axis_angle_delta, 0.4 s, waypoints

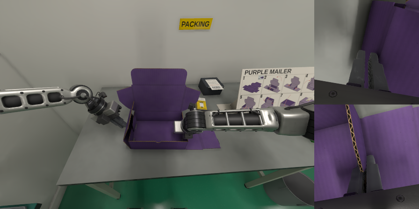R 425 -123 18, 40 1 -92, 0 -100 -1, 3. L 418 156 81, 0 -50 -87, 0 -87 50, 7. Base. Head 0 45. Camera 120 1 507, 71 0 -71, 0 -100 0

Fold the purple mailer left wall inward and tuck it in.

right position: -0.1 0.0 -0.9; rotation: -0.77 -0.10 -0.63 0.3; gripper: 0.0
left position: 0.0 -3.3 1.0; rotation: 0.98 0.17 0.03 2.2; gripper: 5.6
base: 0.0 0.0 0.0
